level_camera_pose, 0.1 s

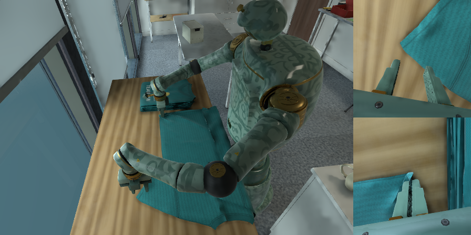R -120 792 896, 0 100 0, -12 0 99, 3. L -173 722 380, 1 100 -1, 99 -1 12, 41. Base. Camera 1617, -3 68 74, 100 4 0
R470698474500600500488500599003 L457681345501600499599499512041 B500500500

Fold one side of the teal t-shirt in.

R470698474500600500488500599005 L457682345
